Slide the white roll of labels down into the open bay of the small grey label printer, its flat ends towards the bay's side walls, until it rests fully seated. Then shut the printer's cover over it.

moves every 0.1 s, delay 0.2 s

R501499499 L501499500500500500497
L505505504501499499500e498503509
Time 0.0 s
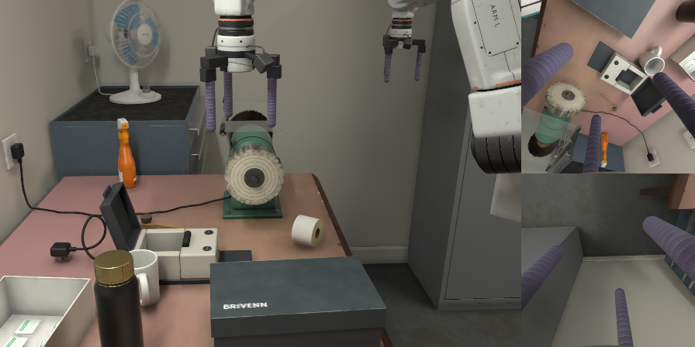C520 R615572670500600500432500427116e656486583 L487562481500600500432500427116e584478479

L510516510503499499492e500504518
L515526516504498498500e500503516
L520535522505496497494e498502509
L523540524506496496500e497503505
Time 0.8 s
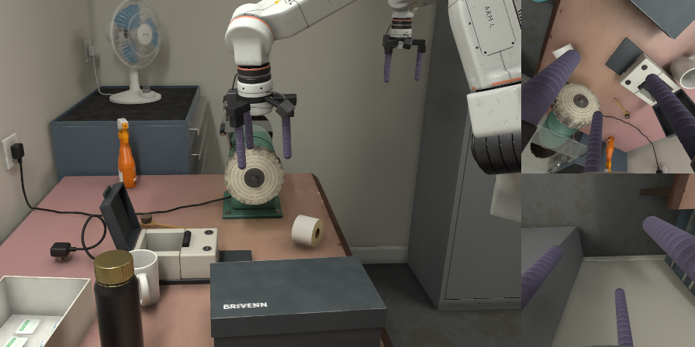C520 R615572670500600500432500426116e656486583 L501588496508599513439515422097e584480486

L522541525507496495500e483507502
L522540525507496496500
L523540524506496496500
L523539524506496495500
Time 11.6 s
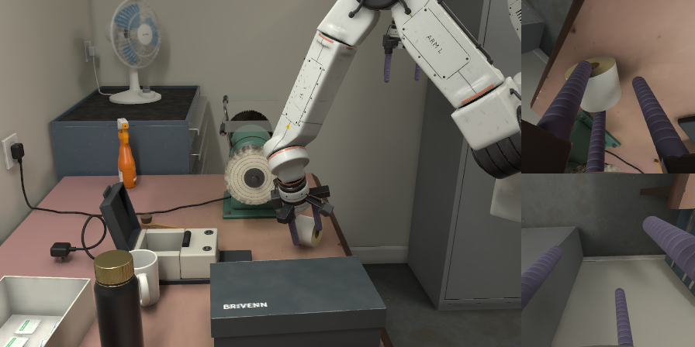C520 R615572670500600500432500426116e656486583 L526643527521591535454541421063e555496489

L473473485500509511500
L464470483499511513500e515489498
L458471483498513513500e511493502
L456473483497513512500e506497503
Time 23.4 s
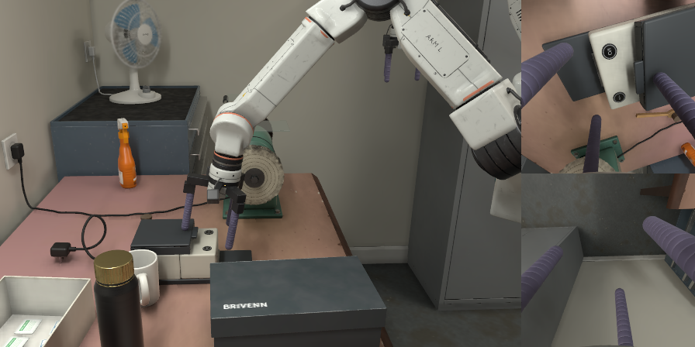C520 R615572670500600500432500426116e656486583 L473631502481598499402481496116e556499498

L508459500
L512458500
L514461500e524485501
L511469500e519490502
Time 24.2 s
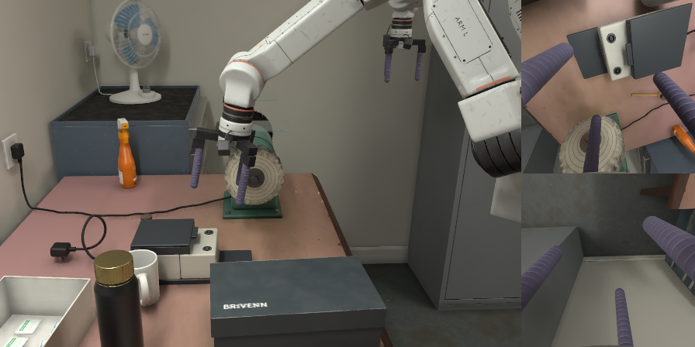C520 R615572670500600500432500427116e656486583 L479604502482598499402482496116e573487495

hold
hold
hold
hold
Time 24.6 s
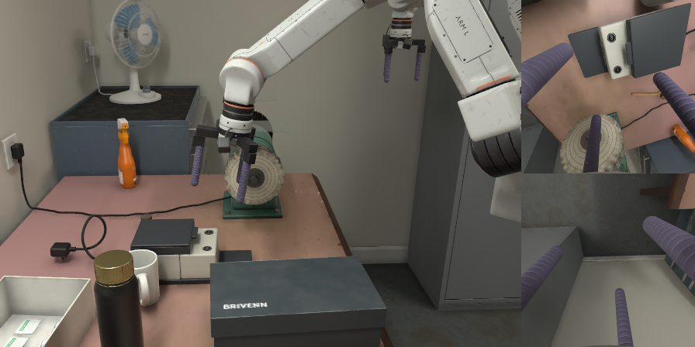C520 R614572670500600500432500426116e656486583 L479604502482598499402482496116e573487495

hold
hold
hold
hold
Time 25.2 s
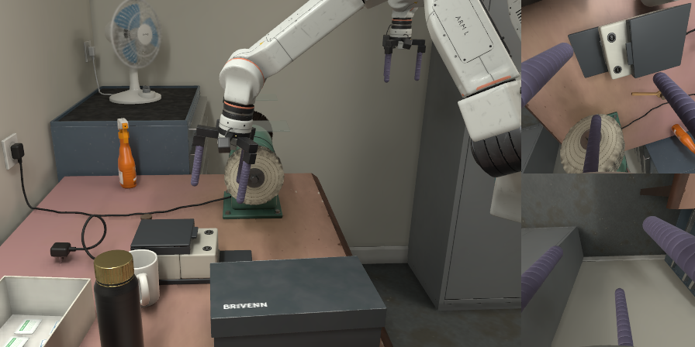C520 R615572670500600500432500426116e656486583 L479604502482598499402482496116e573487495

done
